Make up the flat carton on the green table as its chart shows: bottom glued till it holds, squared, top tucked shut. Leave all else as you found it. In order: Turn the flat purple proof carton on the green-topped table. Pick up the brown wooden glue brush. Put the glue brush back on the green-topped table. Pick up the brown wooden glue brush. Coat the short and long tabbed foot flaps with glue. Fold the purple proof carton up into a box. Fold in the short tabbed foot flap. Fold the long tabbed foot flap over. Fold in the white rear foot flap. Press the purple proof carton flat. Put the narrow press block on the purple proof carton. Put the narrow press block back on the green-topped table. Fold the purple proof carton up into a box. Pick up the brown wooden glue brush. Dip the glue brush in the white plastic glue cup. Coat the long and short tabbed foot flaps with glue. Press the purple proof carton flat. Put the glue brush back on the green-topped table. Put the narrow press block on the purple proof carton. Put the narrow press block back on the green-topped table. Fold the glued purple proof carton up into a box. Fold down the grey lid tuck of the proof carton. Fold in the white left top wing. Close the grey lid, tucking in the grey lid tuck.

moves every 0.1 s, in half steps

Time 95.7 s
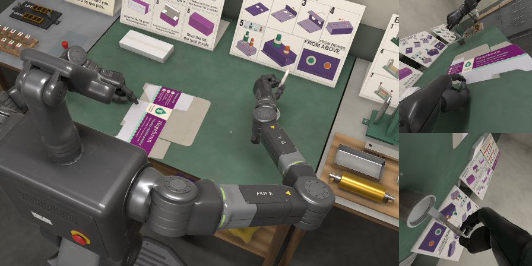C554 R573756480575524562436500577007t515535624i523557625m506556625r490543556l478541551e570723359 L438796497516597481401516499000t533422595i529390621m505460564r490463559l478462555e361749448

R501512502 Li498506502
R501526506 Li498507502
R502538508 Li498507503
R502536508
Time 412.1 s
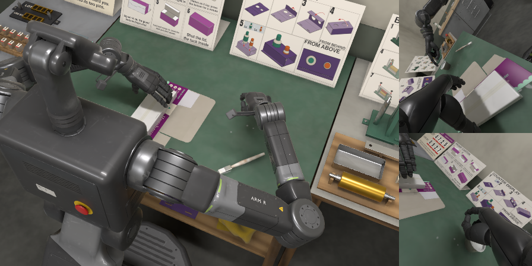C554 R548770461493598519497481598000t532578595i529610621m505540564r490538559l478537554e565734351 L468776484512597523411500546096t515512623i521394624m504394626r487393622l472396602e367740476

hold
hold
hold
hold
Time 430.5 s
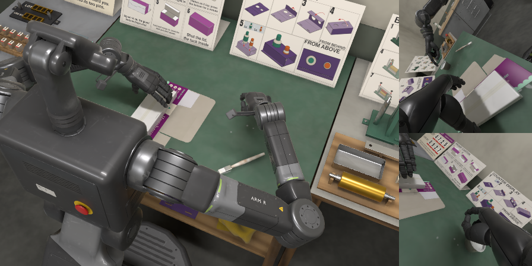C554 R548770461493598519497481598000t532578595i529610621m505540564r490538559l478537554e565734351 L468776484512597523411500546096t515512623i521394624m504394626r487393622l472396602e367740476

hold
hold
hold
hold
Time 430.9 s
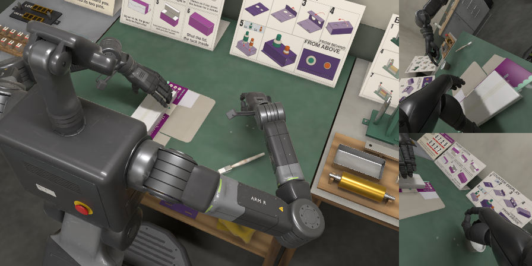C554 R548770461493598519497481598000t532578595i529610621m505540564r490538559l478537554e565734351 L468776484512597523411500546096t515512623i521394624m504394626r487393622l472396602e367740476

hold
hold
hold
hold
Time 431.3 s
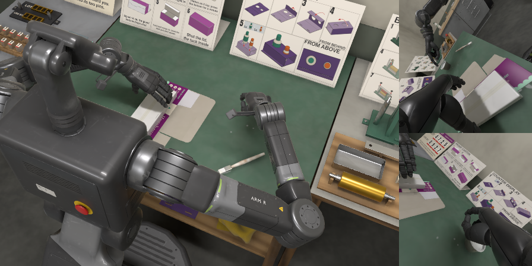C554 R548770461493598519497481598000t532578595i529610621m505540564r490538559l478537554e565734351 L468776484512597523411500546096t515512623i521394624m504394626r487393622l472396602e367740476

hold
hold
hold
hold
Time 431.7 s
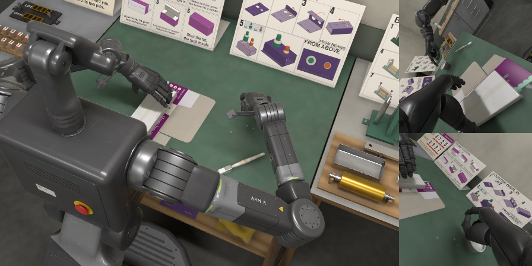C554 R548770461493598519497481598000t532578595i529610621m505540564r490538559l478537554e565734351 L468776484512597523411500546096t515512623i521394624m504394626r487393622l472396602e367740476

hold
hold
hold
hold
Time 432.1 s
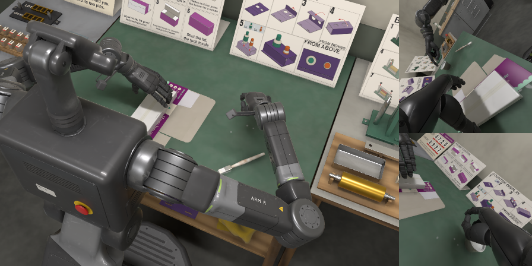C554 R548770461493598519497481598000t532578595i529610621m505540564r490538559l478537554e565734351 L468776484512597523411500546096t515512623i521394624m504394626r487393622l472396602e367740476

hold
hold
hold
hold
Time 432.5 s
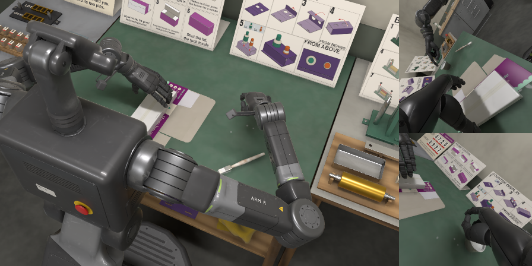C554 R548770461493598519497481598000t532578595i529610621m505540564r490538559l478537554e565734351 L468776484512597523411500546096t515512623i521394624m504394626r487393622l472396602e367740476

hold
hold
hold
hold
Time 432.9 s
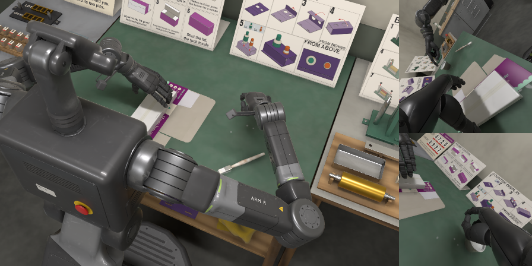C554 R548770461493598519497481598000t532578595i529610621m505540564r490538559l478537554e565734351 L468776484512597523411500546096t515512623i521394624m504394626r487393622l472396602e367740476

hold
hold
hold
hold
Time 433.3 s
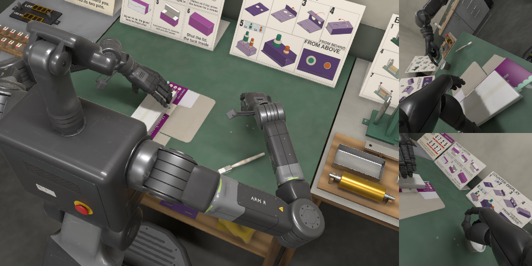C554 R548770461493598519497481598000t532578595i529610621m505540564r490538559l478537554e565734351 L468776484512597523411500546096t515512623i521394624m504394626r487393622l472396602e367740476

hold
hold
hold
hold
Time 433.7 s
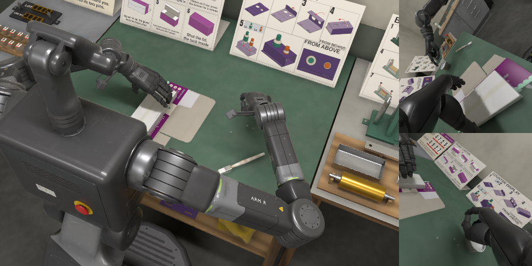C554 R548770461493598519497481598000t532578595i529610621m505540564r490538559l478537554e565734351 L468776484512597523411500546096t515512623i521394624m504394626r487393622l472396602e367740476

hold
hold
hold
hold
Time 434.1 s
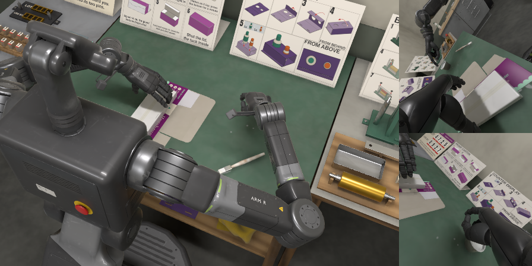C554 R548770461493598519497481598000t532578595i529610621m505540564r490538559l478537554e565734351 L468776484512597523411500546096t515512623i521394624m504394626r487393622l472396602e367740476

hold
hold
hold
hold
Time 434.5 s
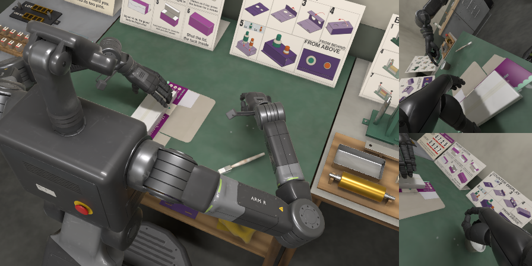C554 R548770461493598519497481598000t532578595i529610621m505540564r490538559l478537554e565734351 L468776484512597523411500546096t515512623i521394624m504394626r487393622l472396602e367740476

hold
hold
hold
hold
